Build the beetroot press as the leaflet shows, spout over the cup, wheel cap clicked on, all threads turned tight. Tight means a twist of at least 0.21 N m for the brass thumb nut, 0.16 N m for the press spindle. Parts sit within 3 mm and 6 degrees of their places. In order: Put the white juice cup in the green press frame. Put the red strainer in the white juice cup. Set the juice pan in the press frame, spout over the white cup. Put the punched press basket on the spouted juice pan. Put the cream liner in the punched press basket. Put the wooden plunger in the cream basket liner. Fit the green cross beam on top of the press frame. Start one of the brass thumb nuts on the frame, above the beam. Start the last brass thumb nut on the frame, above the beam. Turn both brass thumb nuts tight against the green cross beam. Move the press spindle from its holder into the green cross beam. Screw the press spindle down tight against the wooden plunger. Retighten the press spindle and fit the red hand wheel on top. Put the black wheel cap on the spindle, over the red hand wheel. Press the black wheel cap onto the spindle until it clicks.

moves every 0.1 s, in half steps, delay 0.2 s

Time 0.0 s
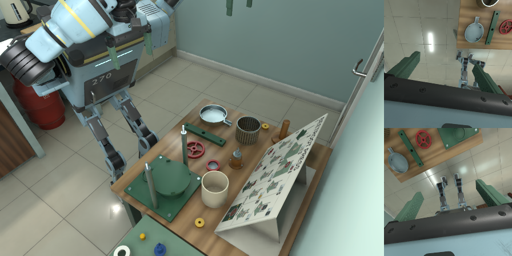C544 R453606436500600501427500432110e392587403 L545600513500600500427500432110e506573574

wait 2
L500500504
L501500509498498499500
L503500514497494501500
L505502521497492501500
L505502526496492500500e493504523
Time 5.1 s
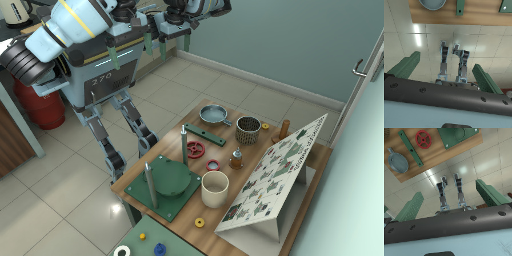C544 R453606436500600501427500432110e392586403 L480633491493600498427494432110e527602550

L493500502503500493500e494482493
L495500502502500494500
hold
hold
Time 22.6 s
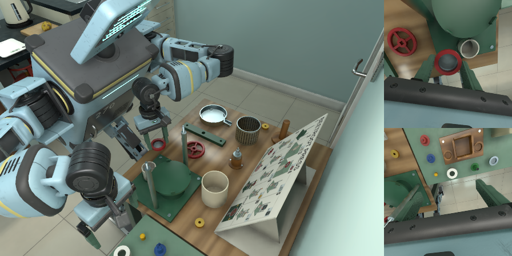C544 R452651324500600501442500419110e376615323 L461677406506599488412500453053e518625456

L497528469
L502512488
L501502498500500500500
L500500500
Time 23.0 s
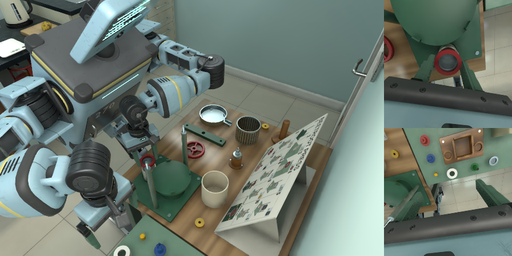C544 R452651324500600501442500419110e376614323 L456684397506599487412499453053e514627451

hold
L500506500
L499518502
L497526501
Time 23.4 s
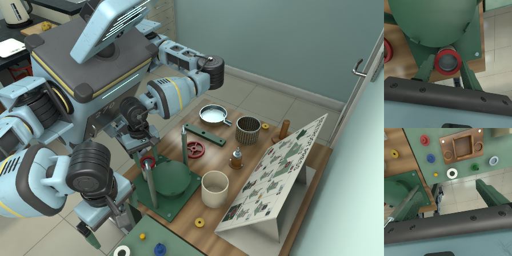C544 R452651324500600501442500419110e376614323 L456684397506599488412500453053e513628451

L500526500
L500518500
hold
hold
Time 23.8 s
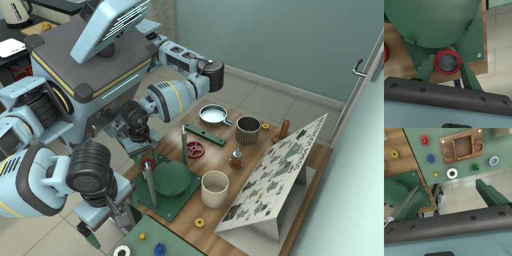C544 R452651324500600501442500419110e376614323 L456689397506599487412500453053e513631451

L500502500
hold
L500502500500500500513
hold
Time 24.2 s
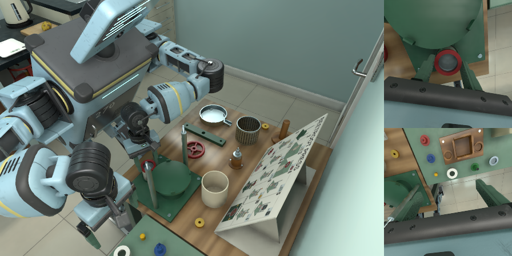C544 R452651324500600501442500419110e376614323 L456690397506599487412500453053e513631451

hold
hold
L502490501
L504472501
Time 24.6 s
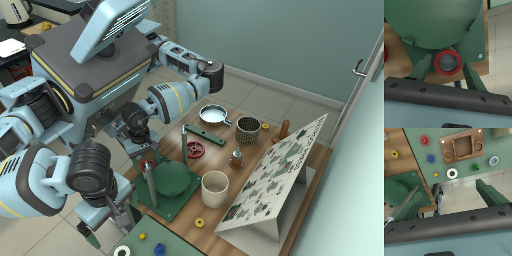C544 R452651324500600501442500419110e376614323 L456690397506599487412500453066e513631451

L518464513502494501500
L542468535503484503500
L568478558505470504500e551486567
L585486575507456505500e559490587
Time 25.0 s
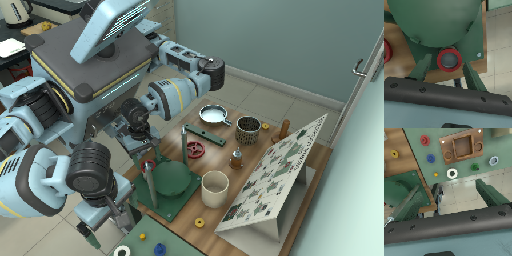C544 R451651324500600501442500419110e376614323 L459685399506599489414500450066e517628455

L592492583508446507500e560498605
L594496585507440509500e553506613
L593502587509436510500e547508623
L591508586508434512500e535510627
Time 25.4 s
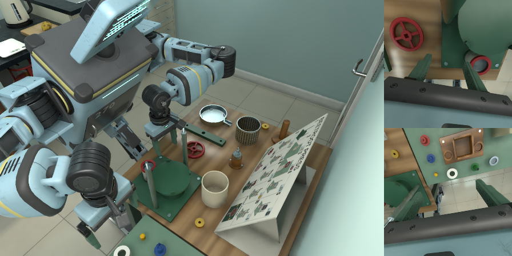C544 R452651324500600501442500419110e376615323 L480682418503600496441499419066e530627477

L589512586506432513500e524512633
L589516586504432512500e512516637
L587518585502434511500e499516637
L586522582501436513500e488512632
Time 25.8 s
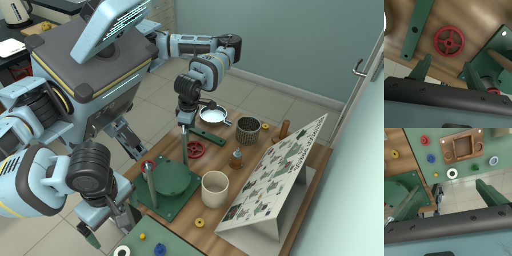C544 R452651324500600501442500419110e376615323 L498684435496600500483499402066e535630507

L585528584500442511500e476514624
L584530584499450508500e468510616
L567528575498462506500
L544522560499476504500
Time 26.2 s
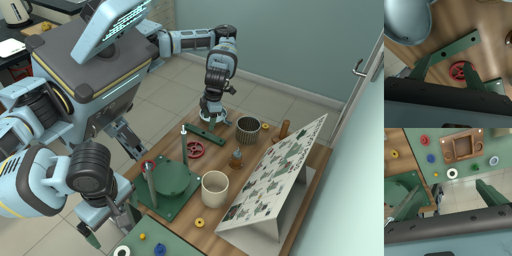C544 R452651324500600501442500419110e376614323 L517689453487599497529500404066e531633535

L524514537499488502500
L509506514
hold
hold
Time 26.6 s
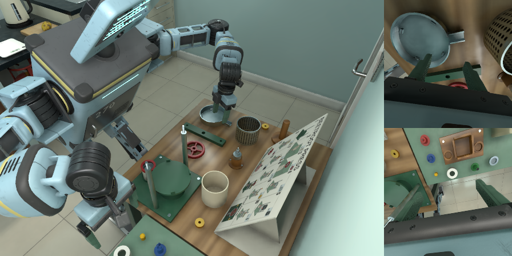C544 R452651324500600501442500419110e376615323 L525693465485599493544500410066e526634545

hold
L502524501500500500462
L503546499
L501546498
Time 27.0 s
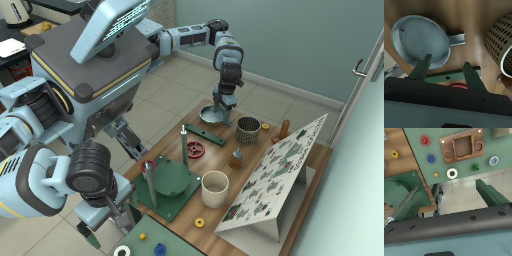C544 R452651324500600501442500419110e376614323 L525694464485599493544500410066e526634545

L500532500
L500518500
hold
L500500500
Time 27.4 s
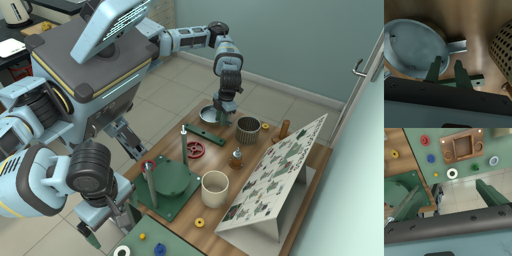C544 R452651324500600501442500419110e376615323 L526702465485599493544501410028e526637544

hold
L500500500500498500472
L500500500
hold
hold
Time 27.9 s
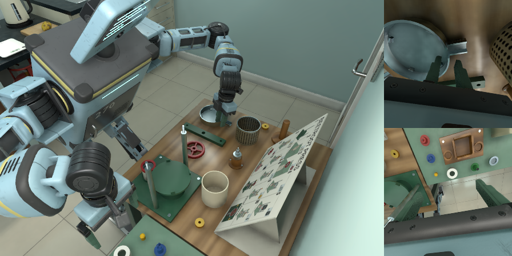C544 R452651324500600501442500419110e376615323 L526703464485599493545501411009e526637544

L500496500500502500500
L500474500500506500500
L500446496500512500500
L501414487500528500500e510468485
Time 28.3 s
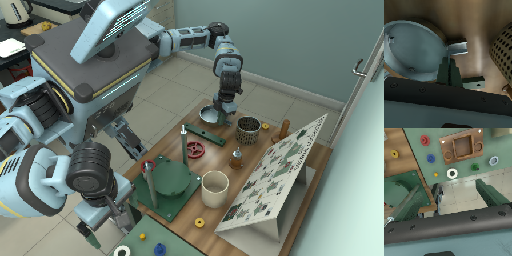C544 R452651324500600501442500419110e376615323 L526701464485599493543500410003e526636544

L500392478500544500500e517460468
L502388462500556500500e524464443
L500394444502562501500e529460419
L498406426502568501500
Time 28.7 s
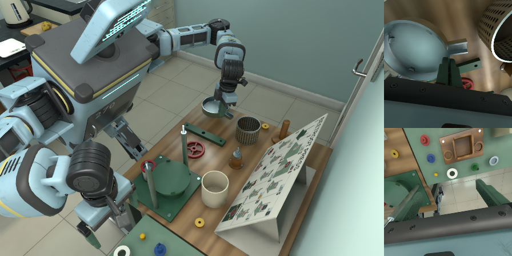C544 R452651324500600500442500419110e376615323 L526679459484599497514500401003e530629537

L496416415500574500500
L493430407500578500500
Re500502500 L489440399498580499500e502446379
L486456396500580500500e488428382
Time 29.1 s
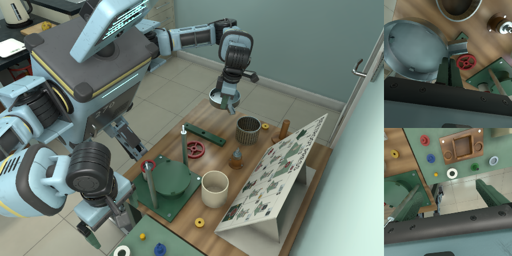C544 R452651324500600500442500419110e376614323 L526662444484599505466500406003e535621513

L482464397501580498500e476434384
L476474396499580497500e468452387
L469484396498580499500e460460392
L460494397498580499500e454472392
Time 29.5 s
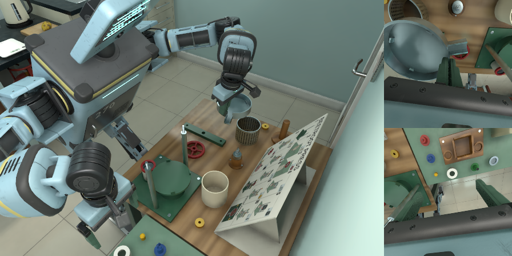C544 R452651324500600501442500419110e376615323 L521652418491599514414499449003e530608487

L453502400498580499500e451490398
L440514406500580500500e449504405
L428524414498580499500e449512414
L415536431498578499500e456518432
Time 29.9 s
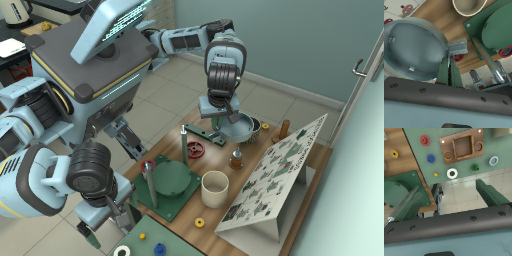C544 R452651324500600500442500419110e376614323 L513652399499599515400499501003e519605464

L405546451498576499500e463522445
L399554478498570499500e476522463
L399558502500564500500
L406560526500558500500
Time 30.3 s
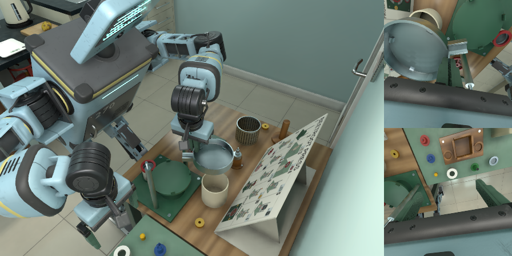C544 R452651324500600501442500419110e376614323 L493660385508599513418499557003e511609452

L418560541500550500500
L439546543500532500500
R500500500 L461530534499516502500e504508501
L482514519499506502500
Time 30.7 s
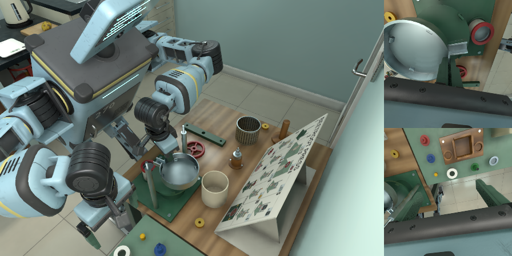C544 R452651324500600501442500419110e376614323 L473673392512599509447499585003e511615450

hold
hold
hold
L500512500
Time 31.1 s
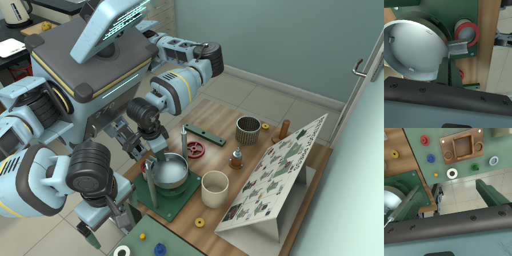C544 R452651324500600501442500419110e376614323 L470676395512599508451499587003e512615450

L500524500
L500526500
L501520498
L500510500
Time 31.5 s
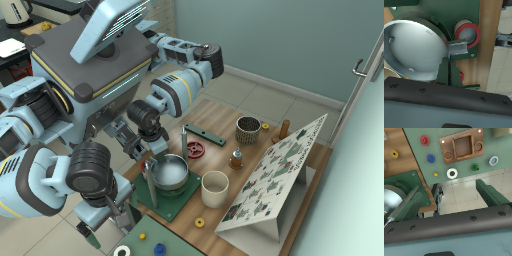C544 R452651324500600501442500419110e376614323 L470680395512599508451499587003e512617450

hold
L500500500500498500500
hold
hold
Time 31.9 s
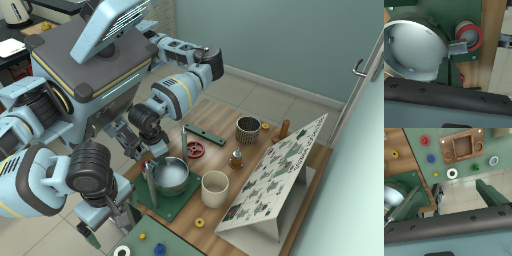C544 R452651324500600501442500419110e376614323 L470682395512599508451499587003e512618450

L502502501500500500540
L502502501500500500540
L500500500500500500540
L500500500500500500540
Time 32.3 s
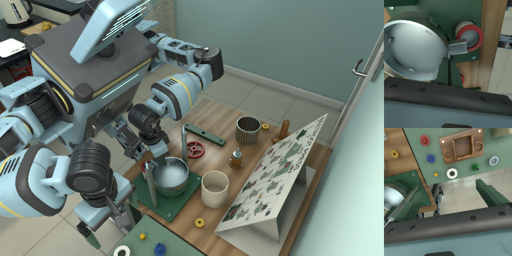C544 R452651324500600501442500419110e376614323 L470682395512599507451500587019e512618450

L500500500500500500540
L500500500500500500540
L500500500500500500540
L500500500500500500533
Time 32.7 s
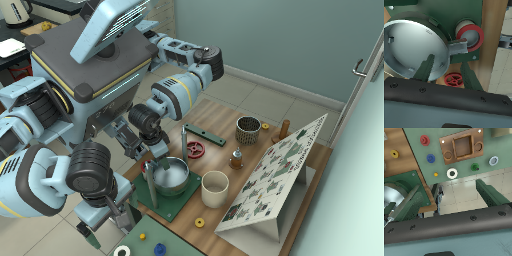C544 R452651324500600501442500419110e376614323 L470682395512599507451500587077e512618450

hold
hold
L500496500
L500476500
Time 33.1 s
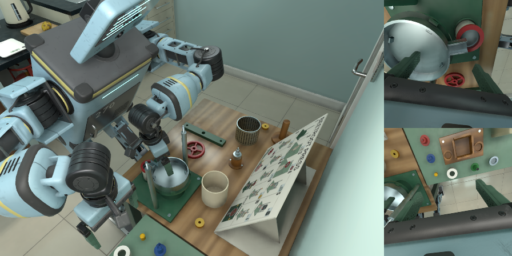C544 R452651324500600501442500419110e376614323 L470682395512599507451500587110e512618450

L504452501
L519432512499500502500e511464521
L538422523499500504500e525456542
L562424534498502506500
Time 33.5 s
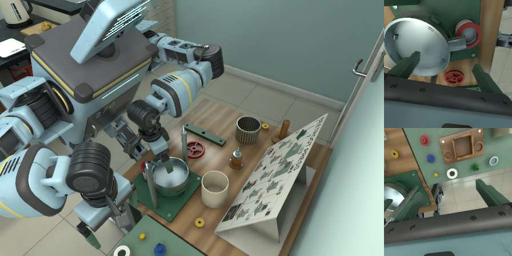C544 R451651324500600501442500419110e376615323 L472673396512599507451500587110e513613452

L582434544498502506500
L593458553498500506500
L601480556498500506500e551500597
L603502557497502507500
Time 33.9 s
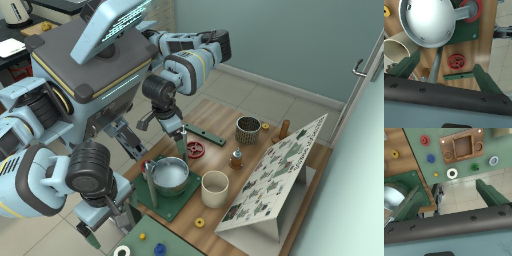C544 R452651324500600501442500419110e376615323 L488659405508600505451500587110e523608469

L600516558495502507500
L598530557496500505500
L598538557498500506500
L596544556498500506500e518532582
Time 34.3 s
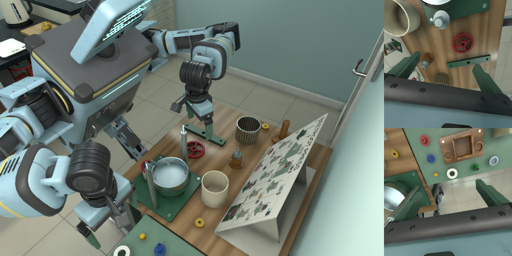C544 R452651324500600501442500419110e376615323 L508661417503600502452500588110e532614490

L594548556499500504500e510528579
L592550557e506528569
L591552559500500500500e502528561
L591548559
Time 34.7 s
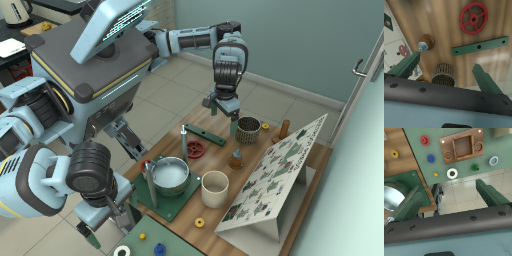C544 R452651324500600501442500419110e376614323 L532672431499600500452499588110e535621507

L587542559
L567528549
L547516535
L523506518
